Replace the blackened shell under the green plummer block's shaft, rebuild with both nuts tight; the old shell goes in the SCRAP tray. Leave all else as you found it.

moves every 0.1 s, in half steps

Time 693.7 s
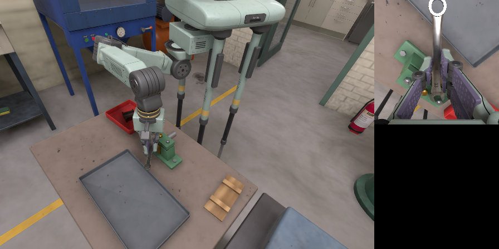C543 R479624358500600500400500501012e430578433

R498510509501500498500
R499502512
R498500513
R496500512
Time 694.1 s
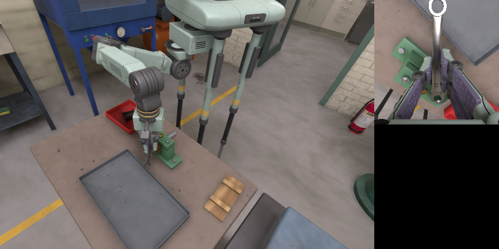C543 R478625361500600500400500501012e429579434

hold
hold
hold
R497498508
R492498514500504500500
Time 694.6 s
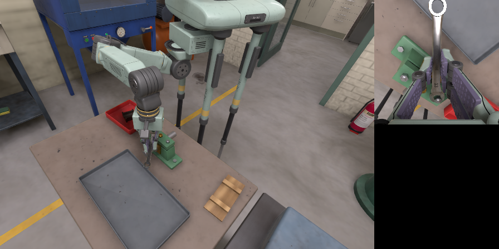C543 R478625361500600500400500501012e428579435

R479498515500526500500
R466500510500550500500
R457500511502564501500
R457500515502566501500e487490531
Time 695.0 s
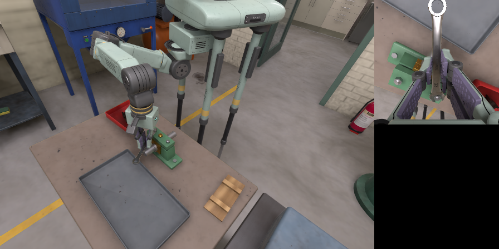C543 R472625364501600500405501531012e425577440

R460500520502564501500e479512525
R462500524502564501500e478512526
R467500528502564501500e483498533
R469500532502564501500
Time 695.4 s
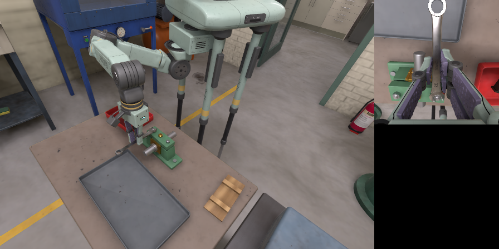C543 R465625368500600499428501569012e422577446

R474500535502562501500e484498535
R478500536503560500500e480510530
R483502537503558500500e483504533
R486502539503558500500e490490537
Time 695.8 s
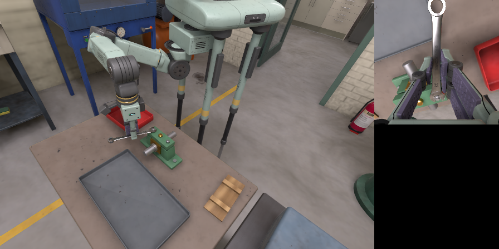C543 R461625373500600499458501591013e418577453

R490500540503558500500e491492536
R493500540503556500500e486508529
R496500539503554500500e488506526
R500500537503552500500e494492528
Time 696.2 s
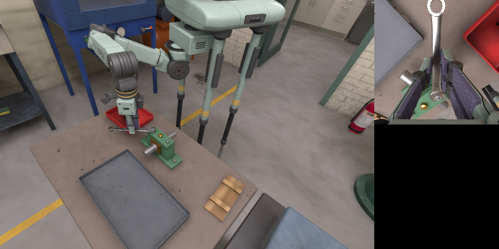C543 R459625381500600499499501600013e416578460

R504500538503552500500e500482530
R507500535503548500500e496496522
R508500533503546500500e492510514
R510500530503542500500e493506512
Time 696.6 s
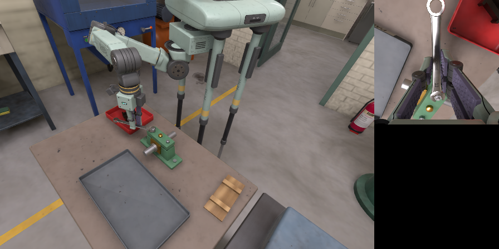C543 R459625387500600498531502595013e415577465

R511500528504538498500
R509500524504532498500
R507500518504522498500
hold
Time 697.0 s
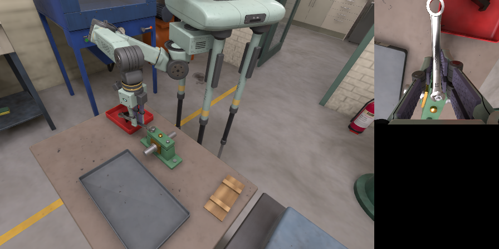C543 R461625390499600499548501588013e415576468

R504500508
hold
R502500507503502500500
R500500500503492500500
R496500495503484500500
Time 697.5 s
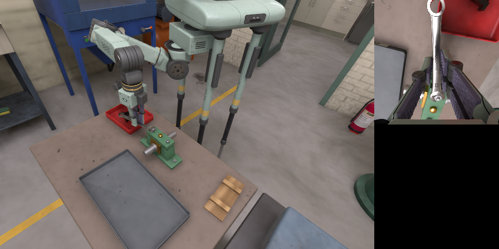C543 R461625390500600499547501588013e415576467

R488500496503486500500
R480500500
R479500505
R482496504500496500500
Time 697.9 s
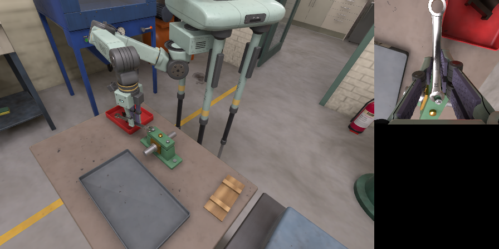C543 R457625390500600500542500591012e414577468

R491478506500482500500
R499458504500464500500
R508458506500442500500e498510489
R510472507500422500500e493526482
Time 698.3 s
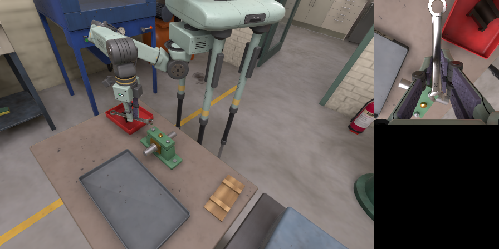C543 R457619391500600500519500598012e414578468

R508482509500410500500e491532481
R510488510500410500500e497514490
R513492509500410500500e500504497
R511496508500410500500e502492504
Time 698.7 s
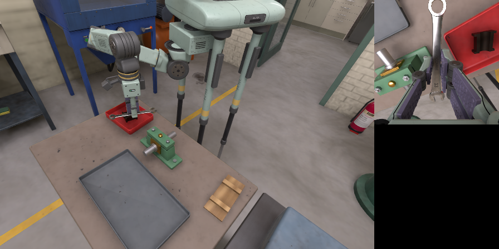C543 R459616393500600500456500590012e413582465

R510498510500408500500e500496503
R510498510500408500500e498508496
R510500510500410500500e500502500
R511500508501408498500e500502500
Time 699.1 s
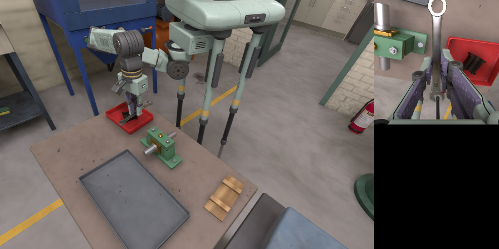C543 R461616394500600500410500544012e413582466

R510502510500410500500e500498503
R511502508500408500500e498504499
R510502510500408500500e499498504
R510504510501408498500e499504502
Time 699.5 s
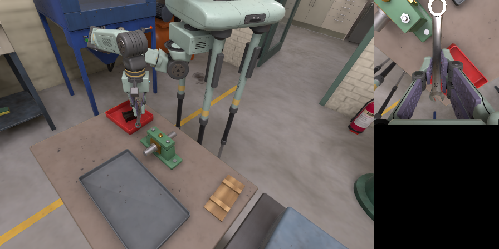C543 R463616396500600500401500488012e412582466

R510504510500410500500e499498504
R511504508500408500500e498504499
R511504508500410500500e500498503
R510506510501408498500e498506499
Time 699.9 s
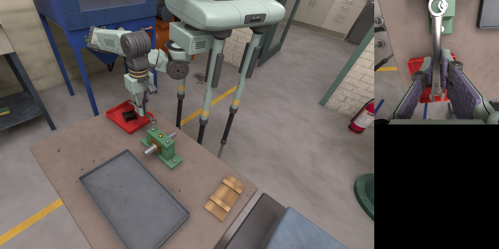C543 R465617398500600500433500426012e412582466

R510504510500406500500e499500502
R511504508500410500500e501494506
R510504510500410500500e501496506
R510504510500408500500e500500503
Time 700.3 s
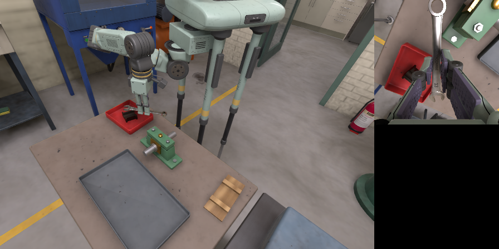C543 R467618400500600500485500401012e412582467

R510504510500408500500e497508498
R511504508500408500500e498502499
R511504508500408500500e500504497
R510504510500408500500e500502500
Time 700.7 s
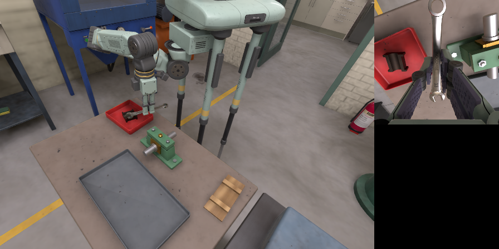C543 R470619402500600500556500417012e412583467

R510506510500410500500e498506499
R510504510500410500500e502492504
R511504508502408501500e500502497
R510504510502410501500e502496501
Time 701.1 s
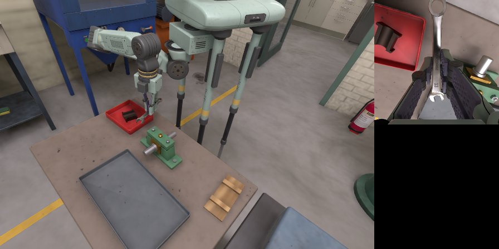C543 R472620404500600500595500468012e412583467

R508504509501424498500e498504499
R508504506501442498500e496510495
R504510501500468500500
R502516497
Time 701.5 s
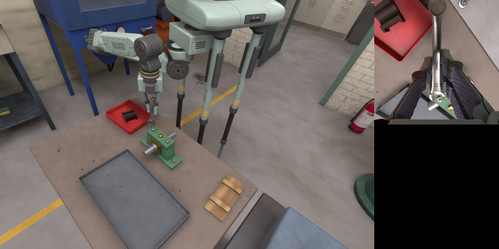C543 R473622405500600500600500509012e411585466

R500518497
R501516496
R502510494
R504504491
